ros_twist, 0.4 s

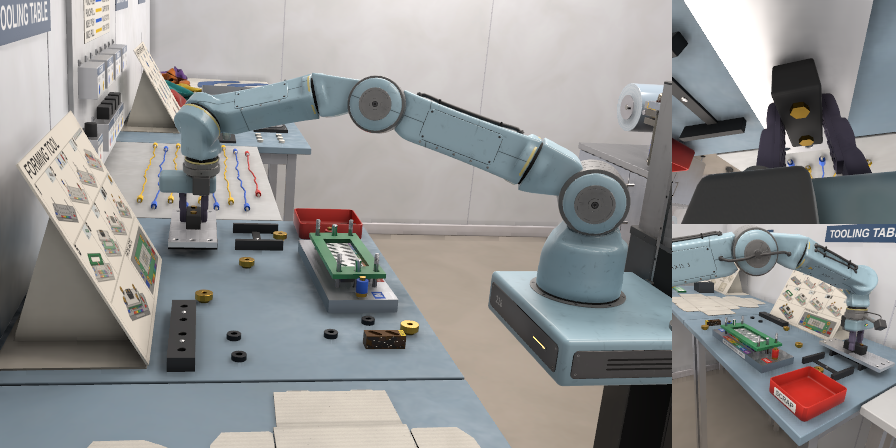R 727 -265 50, -1 -14 -99, 100 -2 -1, 27. Base. Camera 748 1255 480, -18 -94 -27, -98 17 7

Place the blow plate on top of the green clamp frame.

twist: {linear: {x: -0.068, y: 0.058, z: 0.114}, angular: {x: -0.01, y: -0.02, z: 0.00}}
gripper: {position: 0.000}
cmd_vel: {linear: {x: 0.000, y: 0.000}, angular: {z: 0.000}}
